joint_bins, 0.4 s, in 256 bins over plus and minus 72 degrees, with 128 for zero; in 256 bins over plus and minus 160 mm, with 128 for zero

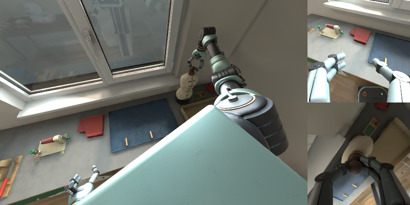R joints 36 55 57 42 -105 130, 467 -666 397, -2 -2 -100, -93 -38 2, 21, tips 0 -26 146, 12 11 146, -12 12 148. L joints -57 6 137 0 -29 95, 303 240 272, 77 -3 -63, -3 -100 1, 63, tips 0 41 145, 12 -39 146, -12 -40 146. Torso joints 916. Base. Head -35 56. Camera 109 -42 906, 46 -32 -83, -57 -82 0

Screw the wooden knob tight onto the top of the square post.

130 127 127 127 128 179 12 128 128 128 128 128 128 128 128 128 128 128 128 128 128 128 128 128 128 128 128 128 128 128 128 128 128 128 128 128 128 128
